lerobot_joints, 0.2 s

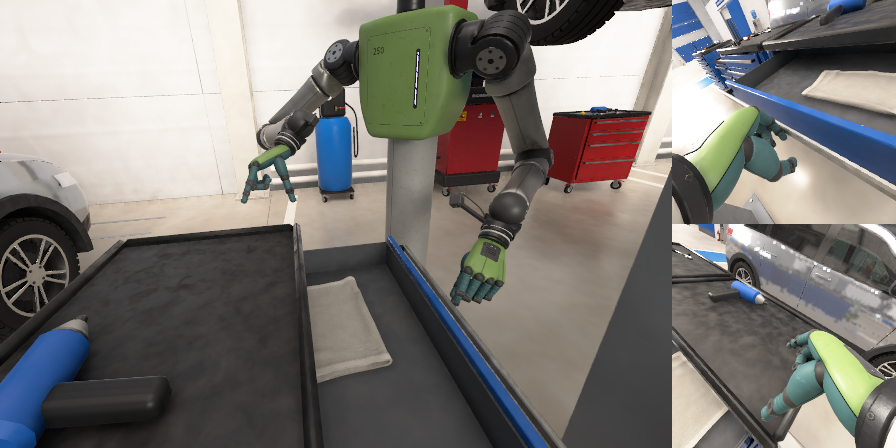R joints 31 44 -58 132 4 -82 93, 472 -115 936, 28 30 -91, 93 -32 18, 72, tips 15 -13 123, 15 106 124, 7 44 74, -10 41 66, -21 39 60. L joints -38 13 12 122 25 -36 17, 336 296 759, 26 -29 -92, -94 -31 -16, 18, tips 15 -23 124, 15 -69 125, 7 -43 74, -10 -40 66, -22 -39 59. Camera 877 465 1163, -68 -62 -40, -66 75 -4
{"right_j1.pos": 31.4, "right_j2.pos": 43.8, "right_j3.pos": -58.0, "right_j4.pos": 131.8, "right_j5.pos": 3.8, "right_j6.pos": -81.7, "right_j7.pos": 93.1, "right_grip.pos": 75, "right_thumb_x.pos": 15.0, "right_thumb_y.pos": -12.8, "right_thumb_z.pos": 122.8, "right_index_x.pos": 14.9, "right_index_y.pos": 105.6, "right_index_z.pos": 123.6, "right_middle_x.pos": 6.6, "right_middle_y.pos": 43.5, "right_middle_z.pos": 74.2, "right_ring_x.pos": -9.7, "right_ring_y.pos": 40.5, "right_ring_z.pos": 66.3, "right_little_x.pos": -21.0, "right_little_y.pos": 39.3, "right_little_z.pos": 59.7, "left_j1.pos": -37.6, "left_j2.pos": 13.3, "left_j3.pos": 11.9, "left_j4.pos": 121.6, "left_j5.pos": 25.4, "left_j6.pos": -36.1, "left_j7.pos": 17.0, "left_grip.pos": 19, "left_thumb_x.pos": 15.0, "left_thumb_y.pos": -23.1, "left_thumb_z.pos": 123.9, "left_index_x.pos": 14.6, "left_index_y.pos": -69.3, "left_index_z.pos": 124.8, "left_middle_x.pos": 6.5, "left_middle_y.pos": -43.4, "left_middle_z.pos": 73.7, "left_ring_x.pos": -9.8, "left_ring_y.pos": -40.1, "left_ring_z.pos": 66.0, "left_little_x.pos": -21.7, "left_little_y.pos": -38.9, "left_little_z.pos": 59.2}

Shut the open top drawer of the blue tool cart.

{"right_j1.pos": 31.4, "right_j2.pos": 43.9, "right_j3.pos": -58.0, "right_j4.pos": 131.7, "right_j5.pos": 3.9, "right_j6.pos": -81.6, "right_j7.pos": 93.1, "right_grip.pos": 76, "right_thumb_x.pos": 15.0, "right_thumb_y.pos": -12.9, "right_thumb_z.pos": 123.0, "right_index_x.pos": 14.8, "right_index_y.pos": 106.5, "right_index_z.pos": 124.1, "right_middle_x.pos": 6.6, "right_middle_y.pos": 43.5, "right_middle_z.pos": 74.3, "right_ring_x.pos": -9.7, "right_ring_y.pos": 40.6, "right_ring_z.pos": 66.2, "right_little_x.pos": -20.7, "right_little_y.pos": 39.3, "right_little_z.pos": 59.9, "left_j1.pos": -30.5, "left_j2.pos": 12.1, "left_j3.pos": 5.9, "left_j4.pos": 120.1, "left_j5.pos": 16.0, "left_j6.pos": -40.0, "left_j7.pos": 23.5, "left_grip.pos": 20, "left_thumb_x.pos": 15.0, "left_thumb_y.pos": -23.2, "left_thumb_z.pos": 123.9, "left_index_x.pos": 15.0, "left_index_y.pos": -70.7, "left_index_z.pos": 125.0, "left_middle_x.pos": 6.4, "left_middle_y.pos": -43.6, "left_middle_z.pos": 73.9, "left_ring_x.pos": -9.8, "left_ring_y.pos": -39.9, "left_ring_z.pos": 66.3, "left_little_x.pos": -21.5, "left_little_y.pos": -38.9, "left_little_z.pos": 59.4}
